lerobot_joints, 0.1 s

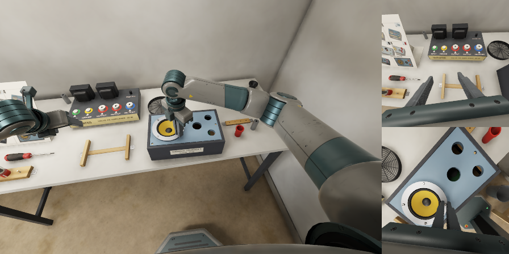R joints 65 15 -75 97 -114 100 131, 565 -5 134, 0 0 -100, -81 -59 1, 7. L joints 59 72 -70 127 -137 75 72, 586 425 211, 56 14 -82, 24 -97 0, 78. Torso joints 805. Base. Camera 131 -6 723, 61 -7 -79, -11 -99 0
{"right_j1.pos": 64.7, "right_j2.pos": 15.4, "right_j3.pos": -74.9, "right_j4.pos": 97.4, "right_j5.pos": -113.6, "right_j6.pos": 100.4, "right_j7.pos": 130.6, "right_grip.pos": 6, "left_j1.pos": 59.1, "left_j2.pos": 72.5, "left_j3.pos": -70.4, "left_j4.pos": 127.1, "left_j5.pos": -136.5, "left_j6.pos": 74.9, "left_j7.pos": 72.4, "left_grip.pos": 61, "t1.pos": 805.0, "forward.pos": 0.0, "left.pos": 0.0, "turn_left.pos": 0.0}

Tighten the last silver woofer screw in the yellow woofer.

{"right_j1.pos": 62.8, "right_j2.pos": 15.0, "right_j3.pos": -72.1, "right_j4.pos": 97.5, "right_j5.pos": -115.5, "right_j6.pos": 102.4, "right_j7.pos": 149.9, "right_grip.pos": 0, "left_j1.pos": 59.0, "left_j2.pos": 72.5, "left_j3.pos": -70.4, "left_j4.pos": 127.1, "left_j5.pos": -136.6, "left_j6.pos": 74.9, "left_j7.pos": 72.4, "left_grip.pos": 61, "t1.pos": 805.2, "forward.pos": -0.2, "left.pos": 0.0, "turn_left.pos": 0.0}
